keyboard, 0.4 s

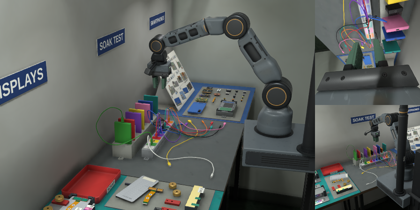R 10 534 1757, 3 100 8, -95 0 30, 27. Base. Camera 802, 0 34 94, 100 0 0

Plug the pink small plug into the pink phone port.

> d93 f34 w56 i19 l6
